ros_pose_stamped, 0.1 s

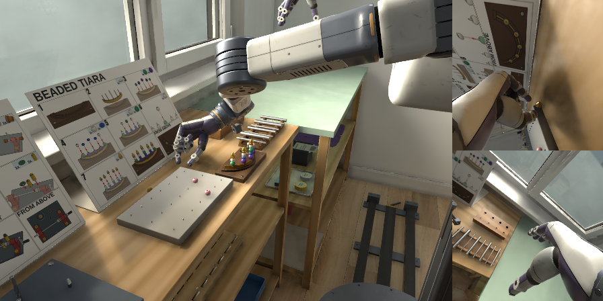R 431 -281 356, 0 0 -100, 100 0 0, 96, tips 15 -12 123, 21 106 124, 4 106 125, -13 107 122, -28 104 102. L 604 141 29, -7 79 -61, -100 -9 1, 9, tips 15 -29 125, 15 -64 126, 6 -43 74, -10 -40 66, -21 -39 59. Base. Camera 116 850 475, 41 -80 -44, -89 -45 -1
right_pose: {position: {x: 0.4310, y: -0.2810, z: 0.3557}, orientation: {x: -0.707, y: -0.707, z: 0.000, w: 0.000}}
right_gripper: {position: 0.0960}
right_thumb: {thumb_x: 0.0149, thumb_y: -0.0120, thumb_z: 0.1231}
right_index: {index_x: 0.0211, index_y: 0.1057, index_z: 0.1242}
right_middle: {middle_x: 0.0039, middle_y: 0.1063, middle_z: 0.1253}
right_ring: {ring_x: -0.0125, ring_y: 0.1067, ring_z: 0.1216}
right_little: {little_x: -0.0281, little_y: 0.1044, little_z: 0.1022}
left_pose: {position: {x: 0.6042, y: 0.1408, z: 0.0288}, orientation: {x: -0.661, y: 0.608, z: 0.326, w: 0.295}}
left_gripper: {position: 0.0092}
left_thumb: {thumb_x: 0.0147, thumb_y: -0.0293, thumb_z: 0.1248}
left_index: {index_x: 0.0154, index_y: -0.0639, index_z: 0.1258}
left_middle: {middle_x: 0.0064, middle_y: -0.0431, middle_z: 0.0744}
left_ring: {ring_x: -0.0100, ring_y: -0.0401, ring_z: 0.0662}
left_little: {little_x: -0.0212, little_y: -0.0391, little_z: 0.0595}
base: {forward: 0.0000, left: 0.0000, turn_left: 0.000}

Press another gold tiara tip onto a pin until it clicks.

right_pose: {position: {x: 0.4311, y: -0.2810, z: 0.3557}, orientation: {x: -0.707, y: -0.707, z: 0.000, w: 0.000}}
left_pose: {position: {x: 0.6038, y: 0.1439, z: 0.0188}, orientation: {x: -0.661, y: 0.608, z: 0.325, w: 0.295}}
left_gripper: {position: 0.0096}
left_thumb: {thumb_x: 0.0148, thumb_y: -0.0291, thumb_z: 0.1248}
left_index: {index_x: 0.0151, index_y: -0.0644, index_z: 0.1258}
left_middle: {middle_x: 0.0063, middle_y: -0.0432, middle_z: 0.0746}
left_ring: {ring_x: -0.0100, ring_y: -0.0402, ring_z: 0.0663}
left_little: {little_x: -0.0209, little_y: -0.0390, little_z: 0.0595}
